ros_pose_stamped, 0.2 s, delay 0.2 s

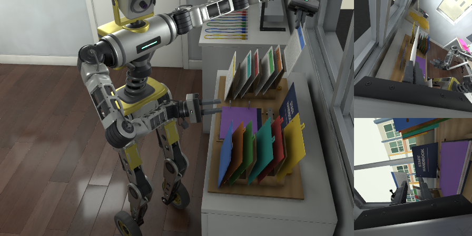R 372 113 1005, 72 68 13, 14 4 -99, 30. L 444 496 1228, 41 -75 -51, -74 -60 30, 3. Base. Camera 1175 -778 1894, -60 51 -62, 67 74 -5
right_pose: {position: {x: 0.3719, y: 0.1133, z: 1.0046}, orientation: {x: -0.615, y: 0.239, z: -0.319, w: 0.680}}
right_gripper: {position: 0.0298}
left_pose: {position: {x: 0.4437, y: 0.4959, z: 1.2278}, orientation: {x: 0.814, y: -0.306, z: 0.375, w: 0.323}}
left_gripper: {position: 0.0032}
base: {forward: 0.0000, left: 0.0000, turn_left: 0.000}

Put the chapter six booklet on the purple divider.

right_pose: {position: {x: 0.3772, y: 0.1462, z: 1.0613}, orientation: {x: -0.518, y: 0.222, z: -0.364, w: 0.742}}
left_pose: {position: {x: 0.4568, y: 0.4300, z: 1.2065}, orientation: {x: 0.815, y: -0.253, z: 0.308, w: 0.420}}
left_gripper: {position: 0.0000}
